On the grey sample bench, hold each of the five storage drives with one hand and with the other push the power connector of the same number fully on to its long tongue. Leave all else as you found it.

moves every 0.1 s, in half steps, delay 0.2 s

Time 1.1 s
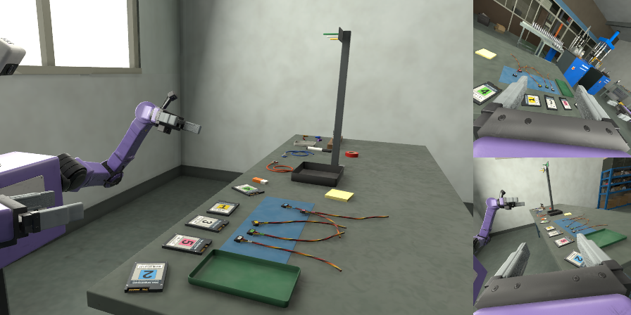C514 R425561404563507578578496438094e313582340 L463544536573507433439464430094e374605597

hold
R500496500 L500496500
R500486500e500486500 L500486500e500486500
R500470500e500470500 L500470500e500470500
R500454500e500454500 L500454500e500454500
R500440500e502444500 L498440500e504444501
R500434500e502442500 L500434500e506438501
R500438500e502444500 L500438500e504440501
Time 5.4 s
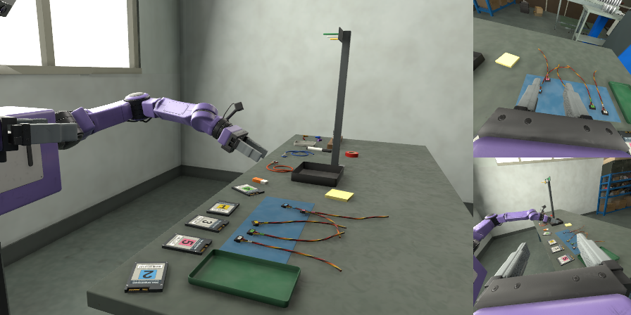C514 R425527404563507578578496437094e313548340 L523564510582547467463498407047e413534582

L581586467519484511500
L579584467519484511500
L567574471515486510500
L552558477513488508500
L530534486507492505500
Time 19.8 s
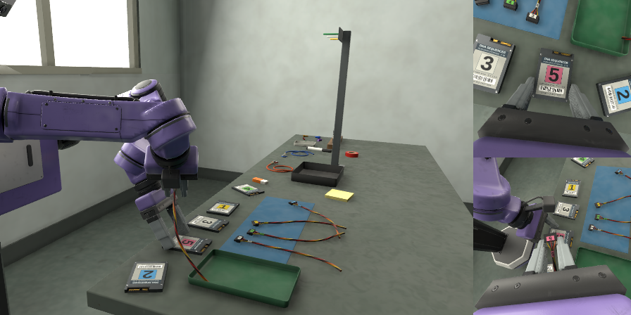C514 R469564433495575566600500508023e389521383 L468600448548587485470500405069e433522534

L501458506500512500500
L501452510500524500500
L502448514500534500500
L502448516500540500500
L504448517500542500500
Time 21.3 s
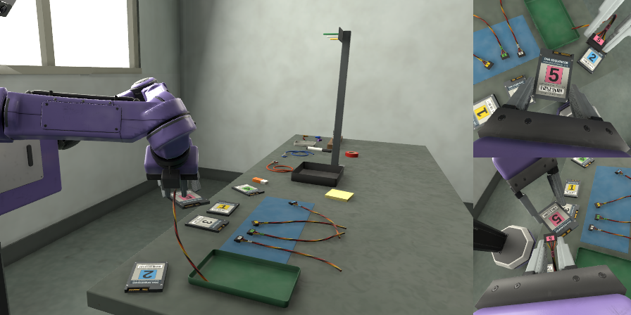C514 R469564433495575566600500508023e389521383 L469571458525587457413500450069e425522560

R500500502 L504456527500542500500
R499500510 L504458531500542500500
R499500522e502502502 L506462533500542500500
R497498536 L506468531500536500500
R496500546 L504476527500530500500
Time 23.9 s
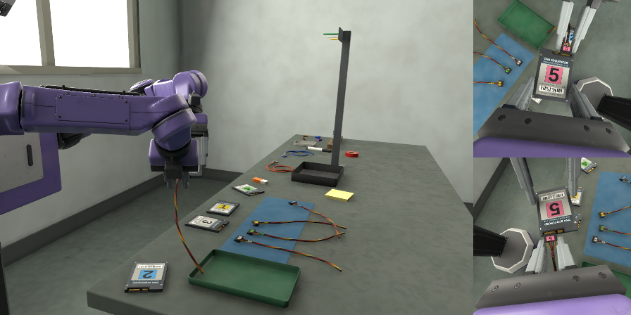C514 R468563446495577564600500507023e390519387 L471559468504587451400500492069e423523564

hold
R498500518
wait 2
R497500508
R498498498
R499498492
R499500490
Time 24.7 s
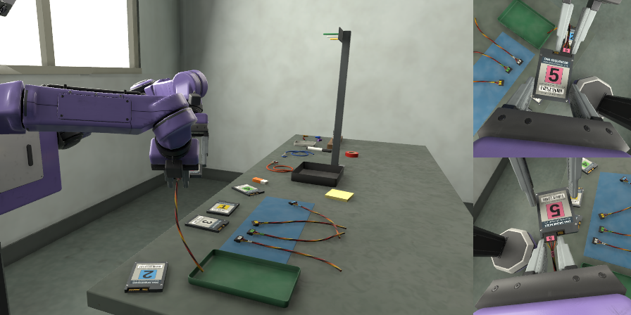C514 R468563447496576564600500507023e390519387 L471559469504587451400500492069e423523564

R499500492
hold
hold
R500500498
hold
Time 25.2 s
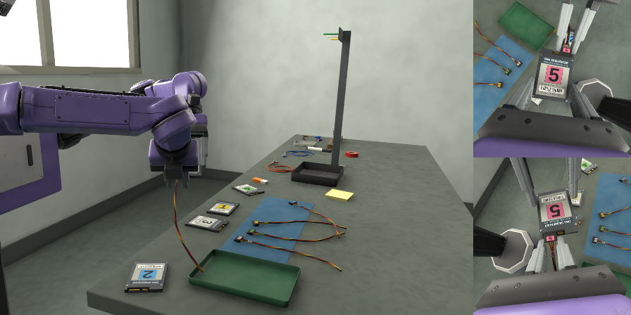C514 R468563445495576565600500508023e390519386 L471559467504586450400500492069e423523564

R500500498500500500537
hold
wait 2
R500496500
R501484494
R500466486 L500498498500502500500
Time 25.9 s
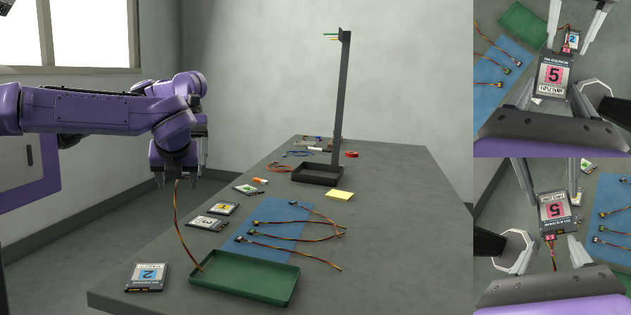C514 R468563445495576565600500508060e390519386 L471559467504587450400500492069e423523564

R494448467 L497498492500508500500
R487440450 L495500481500516500500
R476446426e472482458 L489500466500528500500
R470458413e465486445 L486502456500536500500
R469470417 L485502449500542500500
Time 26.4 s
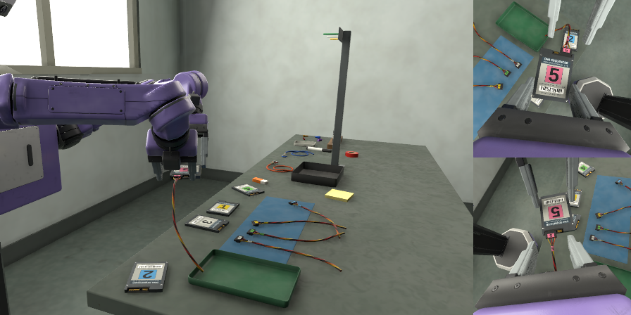C514 R468556441495576565600500507060e389517385 L471559466502587450400500496069e424523563

R475480434 L485504449498542500500
R483490461 L484506451498542500500
L484508453498542500500
L484510451500544500500
R500500500 L484514451500544500500
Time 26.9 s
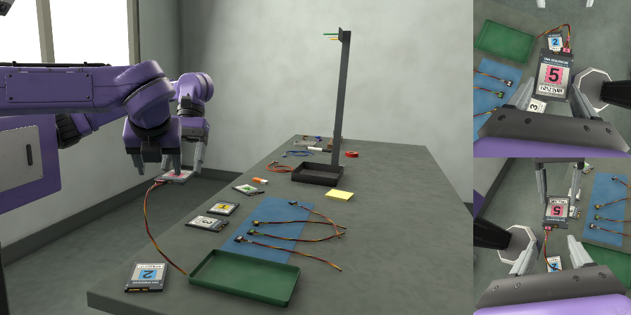C514 R462550425496576565600499507060e382515376 L467560456487587452404500527069e429523550

L486518452500544500500
L486522456498542500500
L486526458498542500500
L487530460500542500500
L496542471500538500500
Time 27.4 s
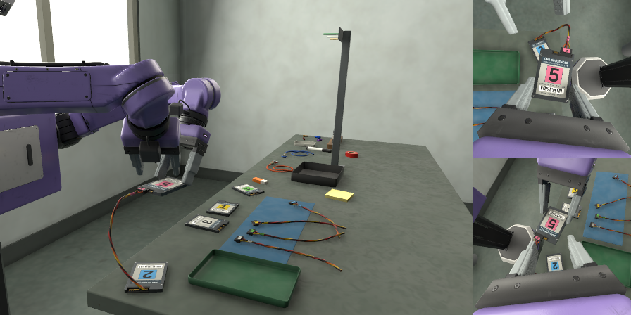C514 R462550425495576565600500508060e382515376 L465563446473587458416500554069e433524539

L508556487500530500500
L527580512500518500500
L540596532
L550610545
L552612548
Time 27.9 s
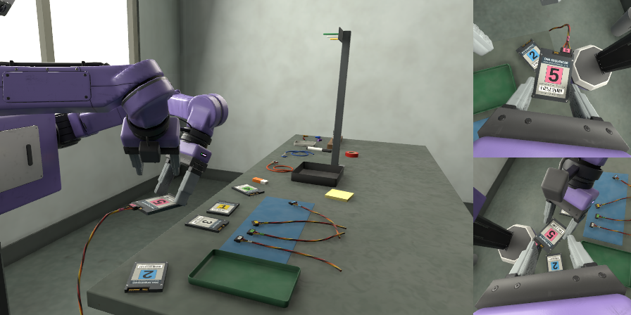C514 R462550425495576565600500508060e382515376 L466575442463587466432500574069e436530528

L545600541
L532582531
L518558519
L507536509
L502518502
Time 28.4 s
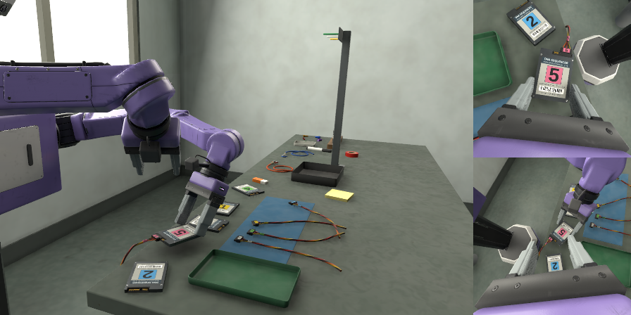C514 R462550425495576565600500508060e382515376 L475596451463587466433500574069e438540529

hold
hold
hold
hold
hold
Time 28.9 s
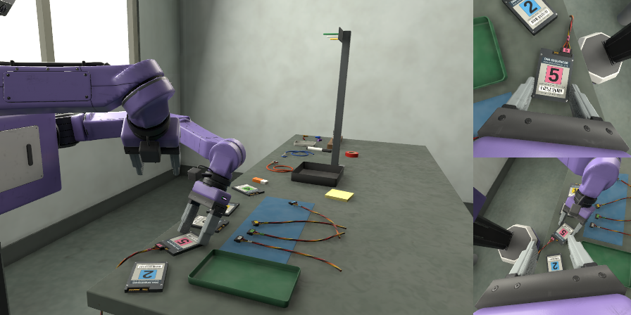C514 R462550425495576565600500508060e382515376 L475600451463587466433500574069e438541530

hold
hold
hold
hold
hold
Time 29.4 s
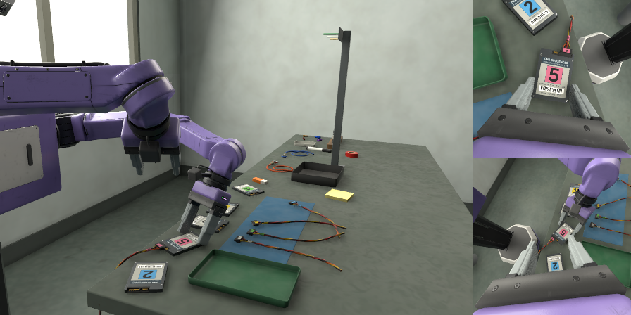C514 R462550425495576565600500508060e382515376 L475600451463587466433500574069e438541529

hold
hold
hold
hold
L500500500500500500511
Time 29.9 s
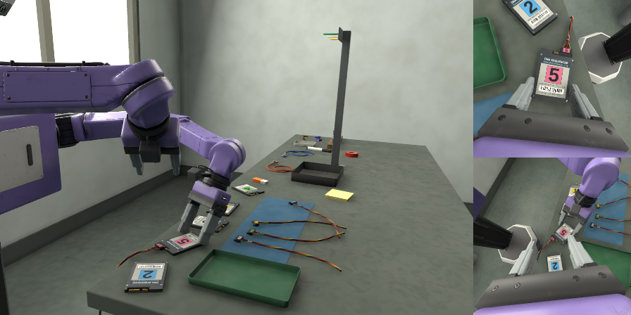C514 R462550425495576565600500508060e382515376 L475600451463587466433500574069e438541529

hold
hold
L500490500
L500476500
L509464509500494500500
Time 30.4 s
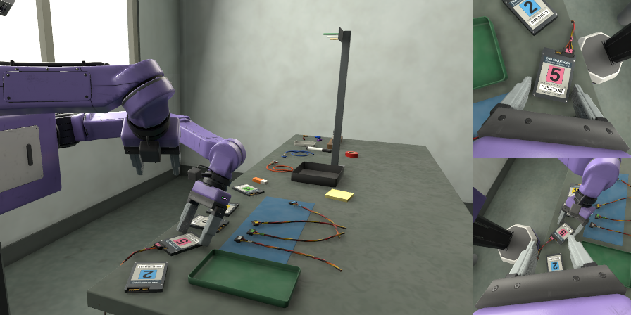C514 R462550425495576565600500508060e382515376 L475600451463587466433500574080e438541529

L521458523498486502500
L539464540495474503500
L555472556493464505500
L564482565491458507500
L567486570491456507500
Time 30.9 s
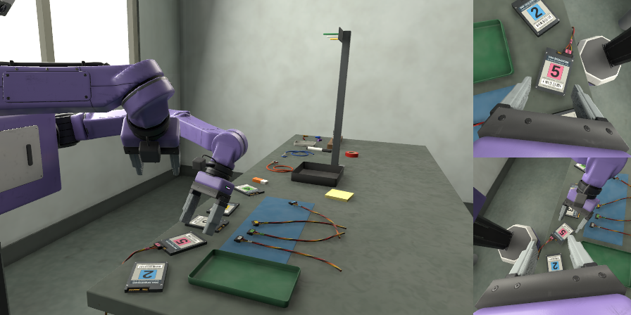C514 R462550425495576565600500508060e382515376 L479593455466586462426500567080e437539534

L567488570491454507500
L567488568491454505500
L565488568489454505500
L567490568490454503500
L567492570490454503500
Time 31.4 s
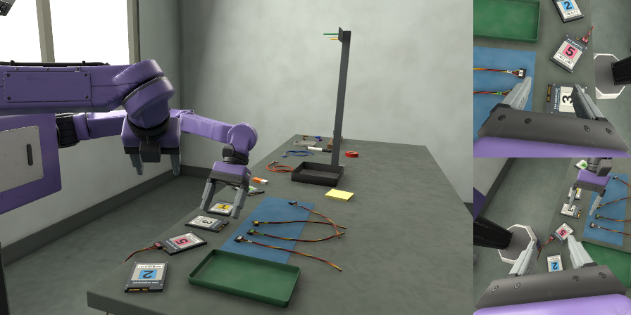C514 R462550425495576565600500508060e382515376 L494590469477581447408500540080e436541545

L567494570490454503500
L567494570490454501500
L567496568490452501500
L567496568490452499500
L567498570488452498500
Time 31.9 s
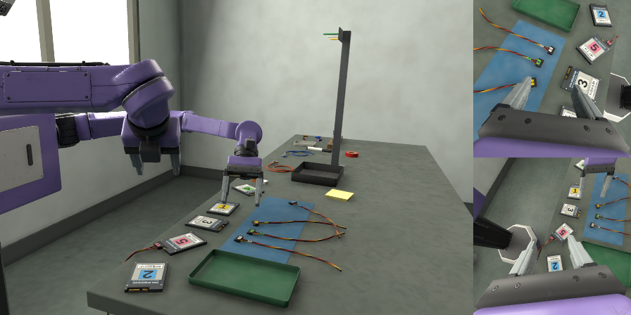C514 R462550425495576565600500508060e382515376 L508588484495576436400500507080e433543554

L567498570488454498500
L567500570488454496500
L567500568490454497500
L567504570490454497500
L567504570491454495500
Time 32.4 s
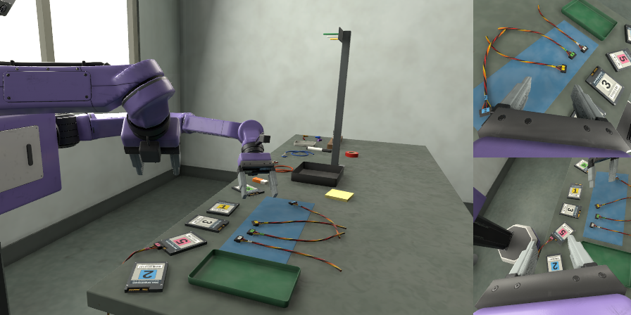C514 R462550425495576565600500508060e382515376 L522588499519571432404500473080e431546560

L569506570491452495500
L567506568491452493500
L567508568491452493500
L560506561493458493500
L549506551495466493500
